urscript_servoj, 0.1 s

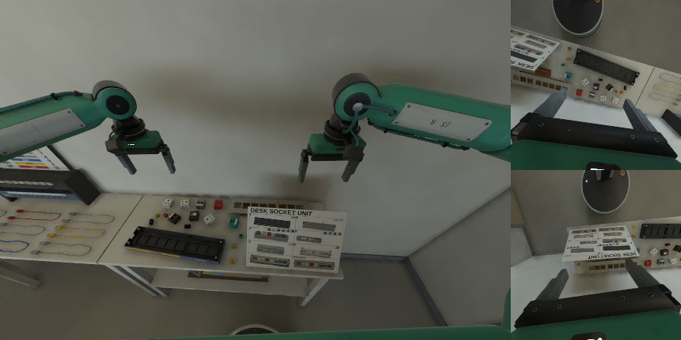R joints 105 49 -86 121 -74 98 -107, 465 -194 555, 0 0 -100, 0 100 0, 110. L joints 103 58 -91 110 100 -97 52, 539 303 528, 0 0 -100, 0 100 0, 110. Torso joints 877. Base. Head -2 42. Camera 142 0 875, 74 -2 -67, -3 -100 0
servoj([1.8320, 0.8624, -1.5018, 2.1185, -1.2847, 1.7085, -1.8592]) # right
rq_move(0) # right
servoj([1.8035, 1.0132, -1.5905, 1.9135, 1.7477, -1.6961, 0.9104]) # left
rq_move(0) # left
set_torso([0.877])
set_base([0.000, 0.000, 0.0000])
set_head([-0.0292, 0.7266])

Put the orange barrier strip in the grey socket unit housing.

servoj([1.8342, 0.8643, -1.5000, 2.1236, -1.2825, 1.7086, -1.8561]) # right
servoj([1.8058, 1.0160, -1.5893, 1.9192, 1.7486, -1.6977, 0.9136]) # left
set_base([0.039, -0.007, -0.1097])
